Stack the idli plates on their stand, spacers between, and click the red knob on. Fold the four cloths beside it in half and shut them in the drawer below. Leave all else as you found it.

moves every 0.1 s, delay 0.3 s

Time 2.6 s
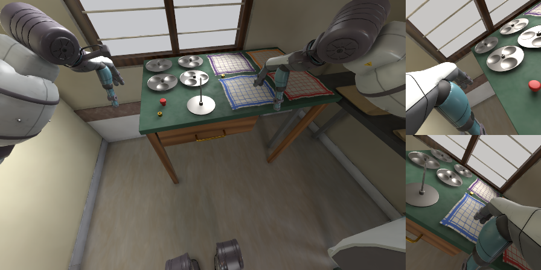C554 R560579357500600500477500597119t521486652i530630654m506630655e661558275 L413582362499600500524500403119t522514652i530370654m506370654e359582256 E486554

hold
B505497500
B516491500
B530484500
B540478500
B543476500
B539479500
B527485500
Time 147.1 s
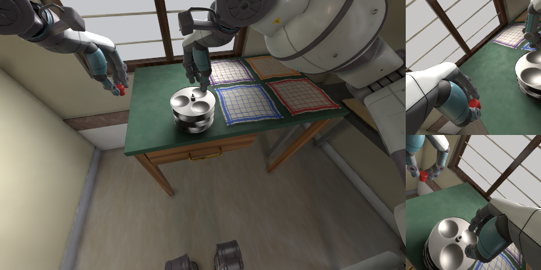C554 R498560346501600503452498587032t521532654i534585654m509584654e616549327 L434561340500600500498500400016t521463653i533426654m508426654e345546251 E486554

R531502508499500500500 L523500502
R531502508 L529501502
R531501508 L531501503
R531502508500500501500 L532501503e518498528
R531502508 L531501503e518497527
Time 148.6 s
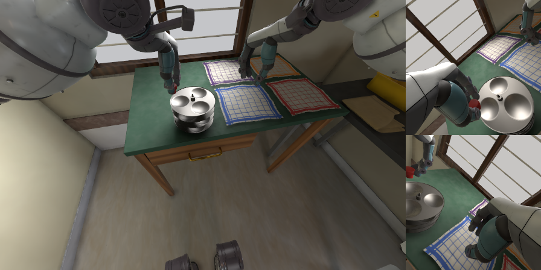C554 R541562357500600500452500588032t521532654i534585654m509584654e654544292 L476561344500600500498500400016t521464653i533426654m508427654e370546286 E486554

L517500502
L512500501
L506500500
hold
hold
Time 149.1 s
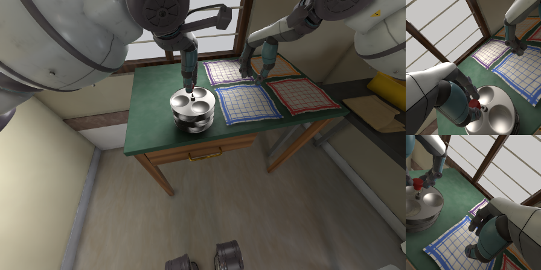C554 R542562357500600500452500588032t521532654i534585654m509584654e655544291 L488561345500600500498500400016t521464653i533426654m508427654e381545295 E486554

hold
Lt502478494i498512496m500510496
L501502501t503473492i498515495m500512495
L501503501t503473491i498515494
L500503501t503473491
L500503501m499513494
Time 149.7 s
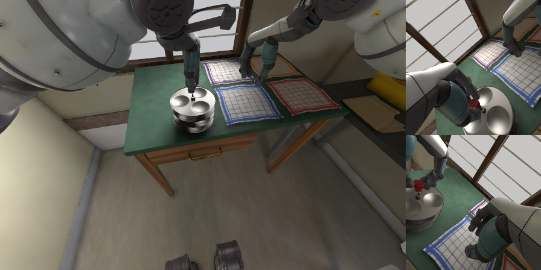C554 R542562357500600500452500588032t521532654i534585654m509584654e655544291 L489561345500600500498500400016t521463653i533426654m509427654e382545296 E486554

L500503500
L500503500
L500502500
L500502500
hold
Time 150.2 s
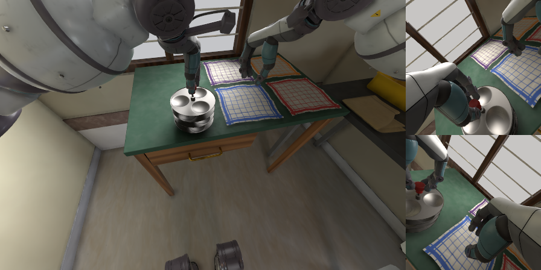C554 R542562357500600500452500588032t521532654i534585654m509584654e655544291 L489563345500600500498500400016t521463653i534427654m509427654e382546296 E486554

L500502500
hold
L500502500
hold
L500502500
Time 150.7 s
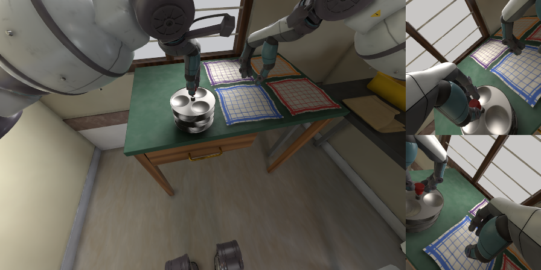C554 R542562357500600500452500588032t521532654i534585654m509584654e655544291 L489564345500600500498500400016t521463653i534427654m509427654e382546296 E486554

L500502500
L500502500
L500501500
L500501500
L500502500t504472491
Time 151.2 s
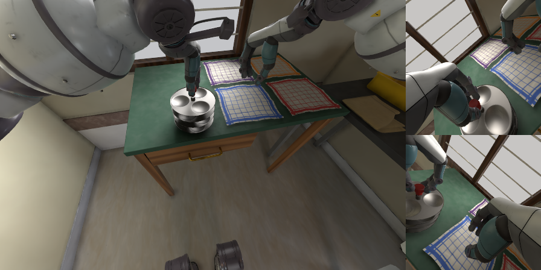C554 R542562357500600500452500588032t521532654i534585654m509584654e655544291 L489565345500600500498500400016t521463653i534427654m509427654e382547296 E486554

L500502500
L500502500
hold
L500502500
Lt505469489i497516493m498514493
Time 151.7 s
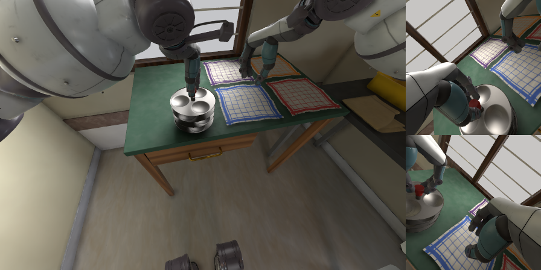C554 R542562357500600500452500588032t521532654i534585654m509584654e655544291 L489566345500600500498500400016t521463653i534427654m509427654e382548296 E486554

L500500500t506465486i496518492m498516492
Lt506461484i496520491m499518491
hold
hold
hold
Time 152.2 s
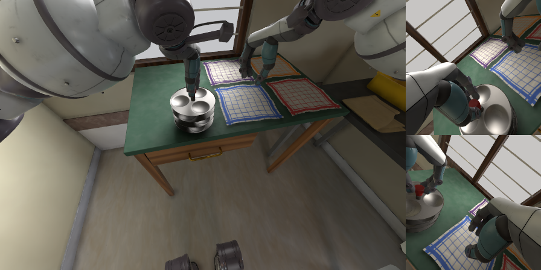C554 R542562357500600500452500588032t521532654i534585654m509584654e655544291 L489566345500600500498500400015t521463653i533426654m508427654e382548296 E486554

hold
Lt505462485i497520492
Lt504469488i497517493m497514493
L501501500t503471490i497516494m498513494
L501502500t503472490i497515494
L500502500t503473491m499512495
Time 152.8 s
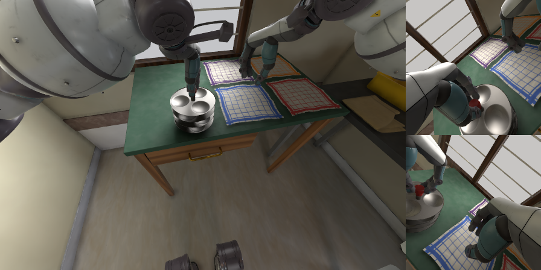C554 R542562357500600500452500588032t521532654i534585654m509584654e655544291 L489566346500600500498500400015t522463653i534427654m510427654e382548296 E486554

Lt504469489i497517494m498514494
L500503500t504466486i496519492m498516492
Lt505462484i496521491m499518491
L500504500
Lt505463485
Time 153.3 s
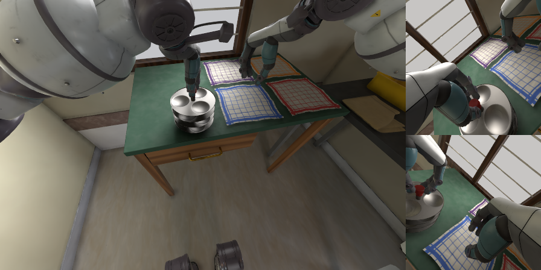C554 R542562357500600500452500588032t521532654i534585654m509584654e655544291 L489566346500600500498500400015t522463653i534426654m508427654e382548296 E486554

hold
L500505500
hold
L500506500
hold
L500507500
hold
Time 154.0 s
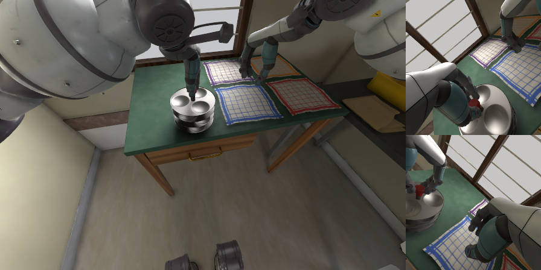C554 R542562357500600500452500588032t521532654i534585654m509584654e655544292 L489566346500600500498500400015t522462653i533426654m508427654e382548296 E486554

L500508500
hold
hold
L500509501t504463485
hold
L500510500t504461484i497519493m499517492
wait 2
L499511501
L499512501
hold
L500512501
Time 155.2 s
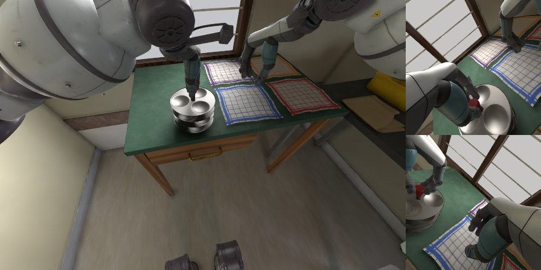C554 R542562357500600501452500588032t521532654i534585654m509584654e655544292 L489566346500600501498501400014t521462653i533426654m507427654e382548296 E486554

hold
L500513501
hold
L500514501
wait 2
L500512501
L500510501
L500508501
L500506501
L500505500
L500503500
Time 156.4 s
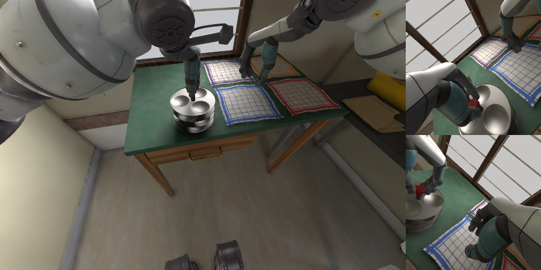C554 R542562357500600501452500588032t521532654i534585654m509584654e655544292 L489567346500600501498501400014t521462653i533426654m507427654e382549296 E486554

hold
L500502501
L500501500
hold
L500500500
hold
Lt504465486i497518493m501516492
Lt503471489i498515494m501513493
Lt503473490i498514495m500512494
hold
